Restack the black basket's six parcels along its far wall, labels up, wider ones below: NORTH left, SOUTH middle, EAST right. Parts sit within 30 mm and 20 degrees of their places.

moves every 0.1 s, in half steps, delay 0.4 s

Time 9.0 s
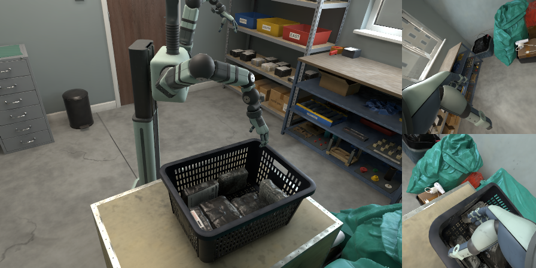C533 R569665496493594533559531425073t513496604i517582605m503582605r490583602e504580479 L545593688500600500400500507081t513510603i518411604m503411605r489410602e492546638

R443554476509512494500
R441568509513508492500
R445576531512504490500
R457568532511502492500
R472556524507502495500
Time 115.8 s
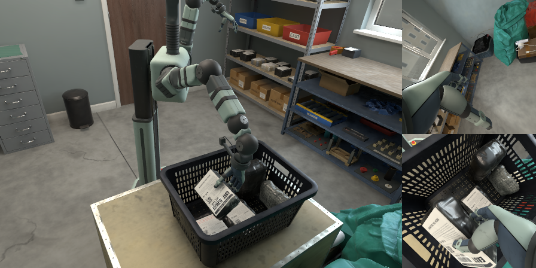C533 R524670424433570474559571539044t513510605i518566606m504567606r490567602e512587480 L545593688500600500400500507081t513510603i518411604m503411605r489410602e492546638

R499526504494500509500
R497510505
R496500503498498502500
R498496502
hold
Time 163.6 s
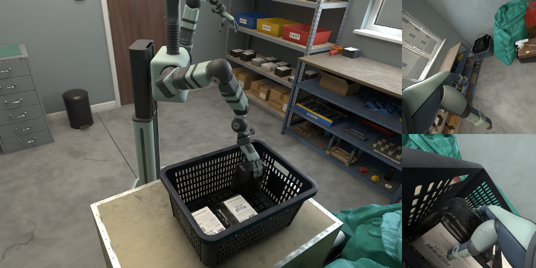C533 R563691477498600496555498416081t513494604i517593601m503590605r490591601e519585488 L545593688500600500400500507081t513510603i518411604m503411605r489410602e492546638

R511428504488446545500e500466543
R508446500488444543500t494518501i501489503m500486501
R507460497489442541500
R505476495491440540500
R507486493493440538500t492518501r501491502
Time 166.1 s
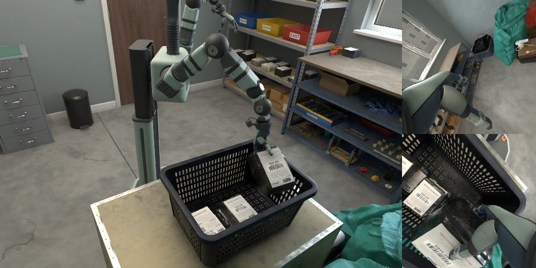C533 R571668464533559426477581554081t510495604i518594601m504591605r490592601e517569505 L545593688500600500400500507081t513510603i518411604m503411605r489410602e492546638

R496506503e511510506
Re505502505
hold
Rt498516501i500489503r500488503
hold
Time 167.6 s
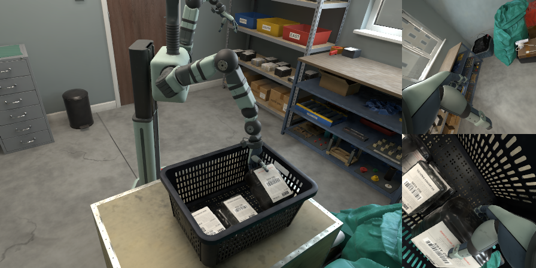C533 R571690465546549426474587542081t513495604i517594600m503591605r489591601e527582503 L545593688500600500400500507081t513510603i518411604m503411605r489410602e492546638

R496534503
R496520503
hold
R496500503
hold
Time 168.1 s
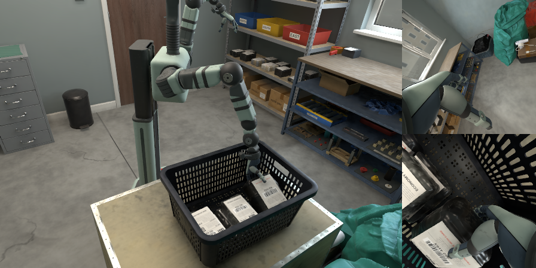C533 R571705465546549426474587542081t513495604i517594600m503591605r489591601e533594503 L545593688500600500400500507081t513510603i518411604m503411605r489410602e492546638

R498498500
R498502498502500500500t499508501i500495502m500492501r501494502
R498506498t501500500i500500501m500500501r500500501
R499510496504500501500t500499500i500501500m500501500r500501500
R503516495509500502500i500500499m500501499r500500499
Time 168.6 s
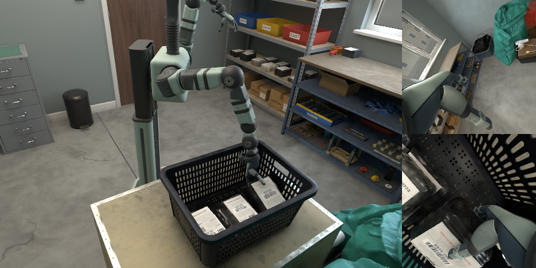C533 R571708465546548425474588541081t512495604i518594600m503591605r489591601e534597504 L545593688500600500400500507081t513510603i518411604m503411605r489410602e492546638

R504522489511500504500i500500499r500500499
R504524489511500504500t500500501i500500499m500501499r500500499
R504524489511500506500t500498500i500504497m500505497r500503497
R506522489511500506500t501492497i500510493m500508494r500507495
R503520493511500506500t501488494i500514490m500509493r500508494
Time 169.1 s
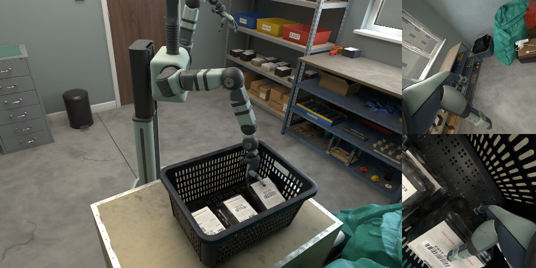C533 R571710465545551427473586543081t512492603i518597600m503593605r489594601e535599502 L545593688500600500400500507081t513510603i518411604m503411605r489410602e492546638

R500516500511500506500t500488493i500512490m500506494r500506495
R496512509513500506500t499496497i500508493m500503496r500504497
R489512516516500507500t500501500m500499499
R482514524516500509500m500497502r500498502
R479514526516502511500m500495504r500496503
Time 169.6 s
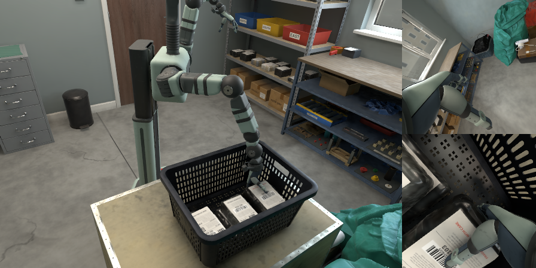C533 R573717462542559431469581550081t513482600i518607592m503602598r489602595e534606499 L545593688500600500400500507081t513510603i518411604m503411605r489410602e492546638

R477510521514504510500r500495504
R481506508507506505500t500499500r500496503
R488504492503506504500t500501500
R498502480i500502499
R505502473500502500500t502503501i500500501
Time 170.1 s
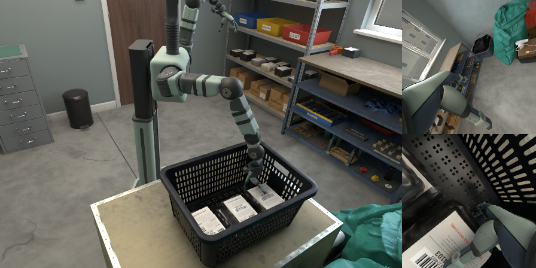C533 R570719466538570440463571560081t513479598i518610589m503602597r489604593e533607497 L544593688500600500400500507081t513510603i518411604m503411605r489410602e492546638

R511502471t503504502i500498503
R511502473t504504501i500496504
R508502480t503503502i500495505
Rt502502501i501494504
R499502494t500498500i501494504m500501500
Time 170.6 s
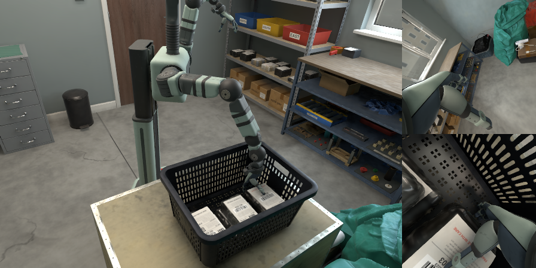C533 R570720464533574441463568564081t512476595i517616584m503600599r489600596e533608495 L545593688500600500400500507081t513510603i518411604m503411605r489410602e492546638

Rt498496497i500493505
Ri500492506
R499502496t498501500i500496503
Rt499511506i500498501m500496501r500498501
Rt500520509i499494502m500493502r500496501
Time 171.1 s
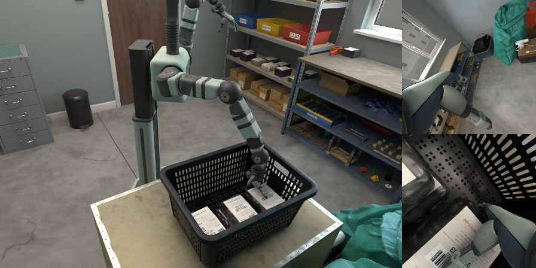C533 R571720460533574441463567564081t515476595i518610590m503600599r489601596e532610494 L545593688500600500400500507081t513510603i518411604m503411605r489410602e492546638

R498496500t501525510i499491504m500491503r500495502
R493476507t501519508i500495503m500493503r500496502e493476495
R490452512t501519508i500495503m500491503
R490424512t501518506i500494503m500490503r501496502
R493406507t500515504i500493503m500489503r501495502
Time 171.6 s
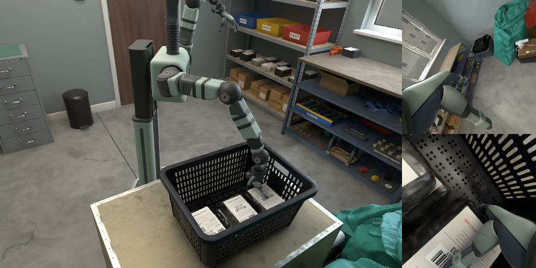C533 R572720460533574441464568564081t513477596i518602595m503600599r489600596e532610494 L545593688500600500400500507081t513510603i518411604m503411605r489410602e492546638

R497392505t500513502i500494502m500492502r500498501
R496402501t499482494i500505499m500510497r500505498
R498438500m500512496
Rm500509497
hold
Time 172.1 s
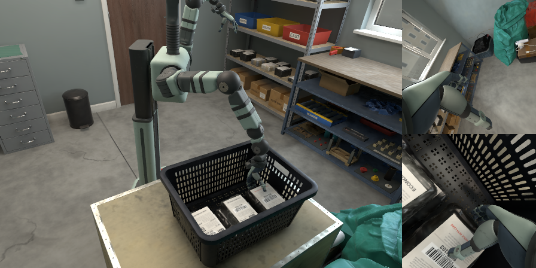C533 R570706462534573441464568564081t513498604i517594599m503591602r490595599e529597494 L545593688500600500400500507081t513510603i518411604m503411605r489410602e492546638

hold
hold
R496490503498504498500m500499500r500499501
R495450515493514495500t500504502i500497502m500496502r500495503
R495404529486526492500t500508504i500493504m500492504r500494504
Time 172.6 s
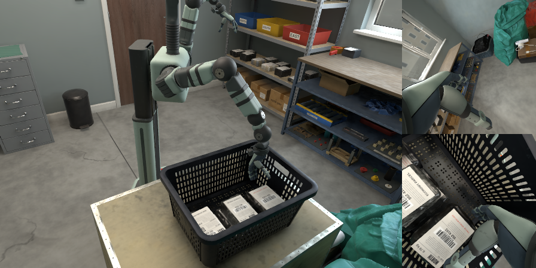C533 R570693462533574441464568564081t512480599i517599598m503600599r490600597e525587496 L545593688500600500400500507081t513510603i518411604m503411605r489410602e492546638

R494378536484534491500t500510505i500490506m500490505r500494503e465418543
R493378540484536491500t500502500i500499500m500501499e462426546
R494390546486538488500t501512503i500491503m500496502r500496502e466438549
R497408551487542486500t500502501i500496501m500498501e473450552
R502432565490548481500m500497503r500497501e483464548
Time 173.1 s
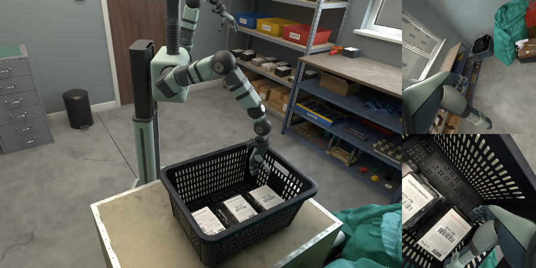C533 R570687464531571437469570564081t512482599i517597599m503597601r490597599e523579499 L545593688500600500400500507081t513510603i518411604m503411605r489410602e492546638

R505456579494552479500t500499500i500502500m500501500
R507478592499558474500t500511502i500496501m500496501
R507492602500562469500t501500500i501503499m500498500
R507500604502564467500t500497499
R507502604502564467500
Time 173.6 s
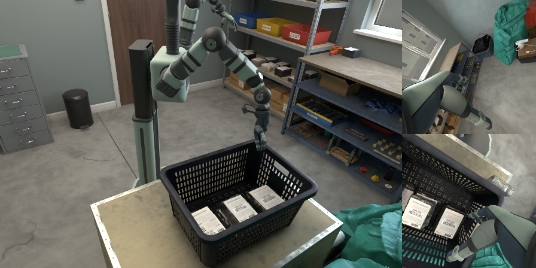C533 R569657477511559420504580559081t512491603i517585606m503590605r490590602e514563511 L545593688500600500400500507081t513510603i518411604m503411605r489410602e492546638

R507500604502564467500
R507500604502564467500
R507500604502564465500
R507500602502564465500
R506504597504562467500e521524555
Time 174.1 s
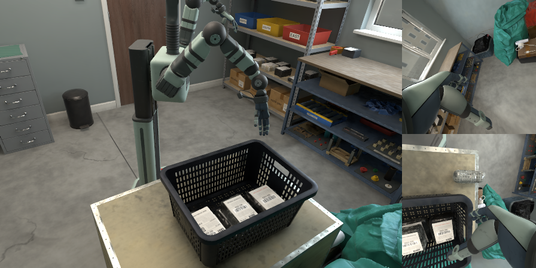C533 R570655503482560422553573543081t513492604i518588605m503588605r490589602e515561523 L545593688500600500400500507081t513510603i518411604m503411605r489410602e492546638

R506508586506562466500e521528549
R506520566507562464500e523530536
R506532544509562464500e526530521
R507550515511560461500e532532498
R507562493513556459500
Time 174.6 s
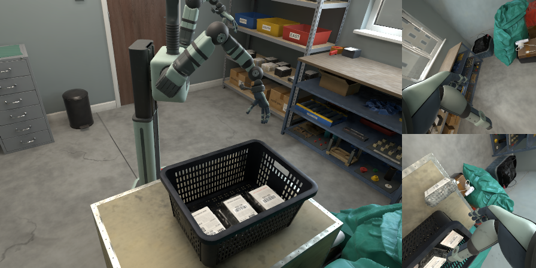C533 R571655530461569439586551504081t513491603i518588605m503589605r490589602e520565539 L545593689500600500400500507081t513510603i518411604m503411605r489410602e492546638

R506570478515556459500
R505574475517556458500
R505576475516556456500
R505576475516554456500
R506576477515550461500
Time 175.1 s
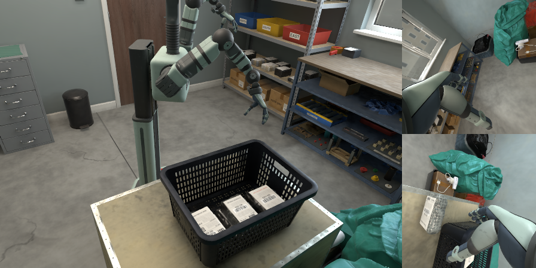C533 R574666541462586468588523458081t512491603i518588604m503589605r490589602e527572542 L545593689500600500400500507081t513510603i518411604m503411605r489410602e492546638

R504574479514546465500
R501566486509534474500
R500552492507522482500
R499536496
R498522498502504498500
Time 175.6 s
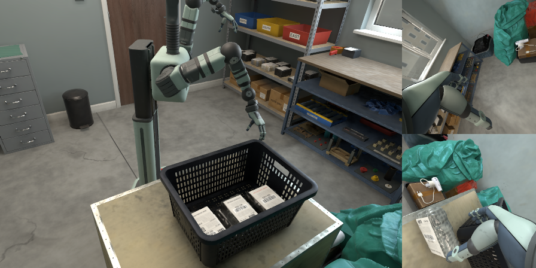C533 R576686535487599494563504423081t512491603i518588604m503589605r490589602e535585535 L545593689500600500400500507081t513510603i518411604m503411605r489410602e492546638

R498510498
hold
hold
hold
hold
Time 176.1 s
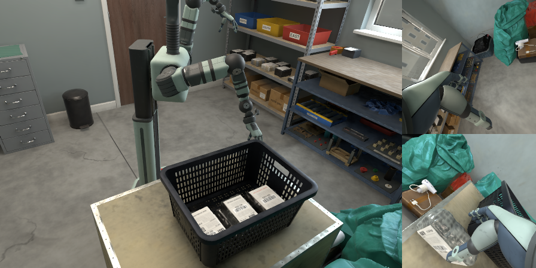C533 R578698534500600500548500413081t512491603i518588604m503589605r490589602e540595535 L545593688500600500400500507081t513510603i518411604m503411605r489410602e492546638

R496514501500498498500
R494528501
R494538501498498498500
R498538500
R498540500
R498536498
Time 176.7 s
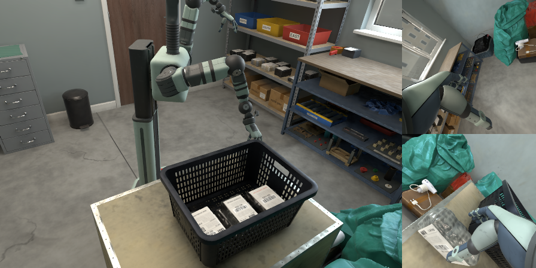C533 R577701534500600500549500413081t512491603i518588604m503589605r490589602e540596535 L545593688500600500400500507081t513510603i518411604m503411605r489410602e492546638

R498522498
hold
hold
hold
Rt500508501i500499500m500496500r500496500
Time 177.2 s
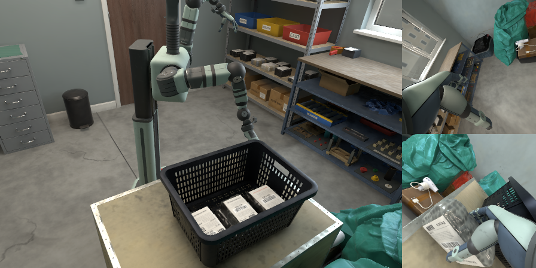C533 R577711534501600499549499413081t512491603i518588604m503589605r490589602e542605538 L545593689500600500400500507081t513510603i518411604m503411605r489410602e492546638

R498500498t500509501i500497501m500495500r500495500
Rt500508501m500494500r500495500
Rt500506500i500494500m500494500r500495500
Rt500506500i500497500m500495500r500495500
Rt500505500i500501500m500495500r500495500
Rt500507500m500495500r500495500
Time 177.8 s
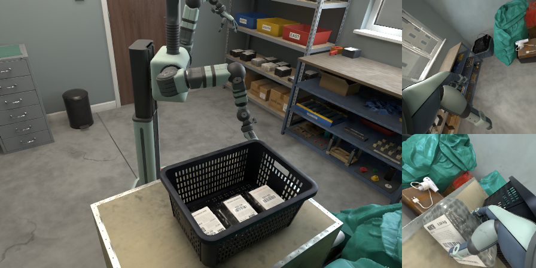C533 R577711534501600499549499413077t513497604i518587605m503585605r490586602e542606538 L545593688500600500400500507081t513510603i518411604m503411605r489410602e492546638

Rt500507500m500495500r500495500
Rt500502500m500499500r499498500
Rt500512500i499492502m500497500
Rt501523498i499486503m500494500r500497500
Rt502531494i499482502m500491499r501495500
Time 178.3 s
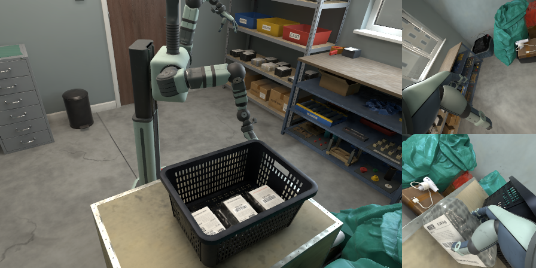C533 R577711534501600499549499413063t513506604i518586605m503578605r490578602e542606538 L545593688500600500400500507081t513510603i518411604m503411605r489410602e492546638

R498482498504502499500i500484502
R496450501508506499500i500487502r500495500
R496416501517512495500i500492501
R492392501527520491500t501530494i500490501r500496500
R488378502535528489500
